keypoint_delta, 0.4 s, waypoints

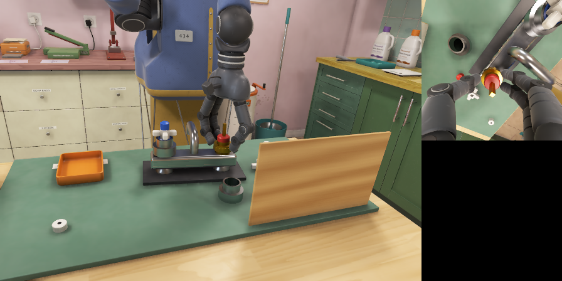R 52 307 691, 0 100 0, -72 0 70, 41, tips 0 -34 176, 15 29 178, -15 29 178. Base. Camera 410, 3 41 91, 100 -6 0

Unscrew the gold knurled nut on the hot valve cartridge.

R500500501483499475516500523t500496500i500507500m500506500 B500500500
